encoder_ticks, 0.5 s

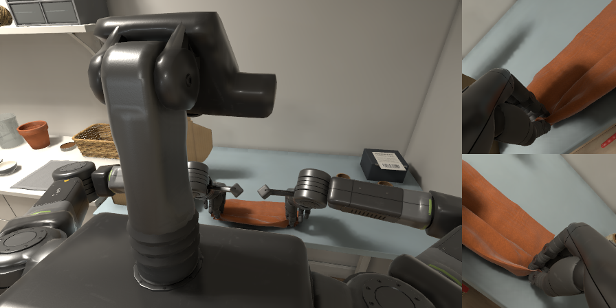R joints 90 52 -89 130 47 -77 75, 456 -150 26, 0 0 -100, 99 13 0, 0, tips 14 40 125, 21 52 126, 4 51 126, -12 47 121, -28 49 109. L joints 84 34 -83 125 43 -91 81, 453 63 25, 0 0 -100, -99 11 0, 0, tips 14 -37 125, 20 -49 125, 4 -47 126, -12 -47 122, -27 -49 110. Torso joints 190. Base. Camera -105 -104 567, 84 19 -50, 19 -98 -4
3077,2642,1033,3523,2582,1172,2898,0,14,40,125,21,52,126,4,51,126,-12,47,121,-28,49,109,3005,2437,1107,3471,2534,1015,2966,0,14,-37,125,20,-49,125,4,-47,126,-12,-47,122,-27,-49,110,190,0,0,2048

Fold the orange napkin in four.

3066,2645,1029,3535,2569,1169,2908,0,17,56,119,20,42,122,4,47,124,-12,47,121,-28,50,109,2996,2439,1100,3484,2523,1010,2976,0,16,-54,119,20,-39,121,4,-43,123,-12,-47,122,-27,-50,110,190,0,0,2048
